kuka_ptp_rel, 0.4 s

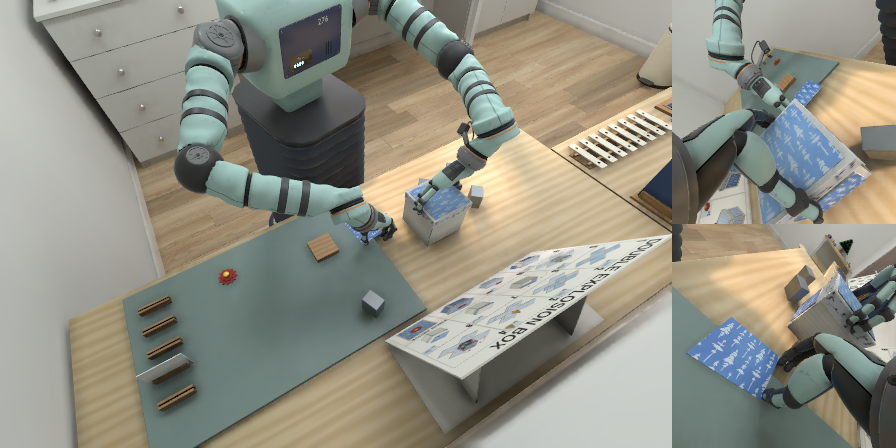R joints 69 55 -77 90 110 -53 -22, 505 -147 18, -1 -11 -99, 22 97 -11, 36, tips 13 15 104, 18 63 105, 3 64 105. L joints 72 22 -46 57 118 -92 -34, 559 3 95, -1 0 -100, 17 98 0, 81, tips 13 23 96, 18 -101 97, 3 -100 98. Torso joints 240. Base. Camera 850 -494 740, -49 34 -80, 63 77 -7

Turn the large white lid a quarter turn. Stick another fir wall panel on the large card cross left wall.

R: PTP_REL {A1 -0.80, A2 2.74, A3 -1.25, A4 7.98, A5 -5.53, A6 2.21, A7 5.51}
L: GRIP(80.5)
